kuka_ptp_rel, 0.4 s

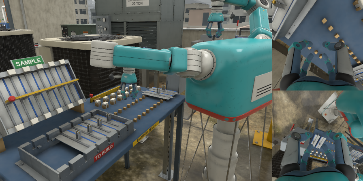R joints 134 74 -81 120 -40 97 166, 270 -197 396, 1 0 -100, 0 100 0, 40, tips 0 -27 123, 26 0 123, 0 26 123, -26 0 123. L joints 72 85 -72 126 -87 84 78, 359 348 113, -3 6 -100, 94 35 -1, 39, tips 0 26 123, 27 0 123, 0 -26 123, -26 0 123. Torso joints 442. Base. Camera -448 859 488, 77 -54 -34, -57 -82 -1

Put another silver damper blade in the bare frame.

R: PTP_REL {A1 0.26, A2 -0.14, A3 0.12, A4 -0.42, A5 0.22, A6 0.36, A7 0.01}
R: GRIP(40.3)
L: PTP_REL {A1 6.37, A2 -16.65, A3 -1.52, A4 -6.52, A5 -0.01, A6 2.30, A7 10.58}
L: GRIP(39.3)
SET_torso({t1 -2.5})
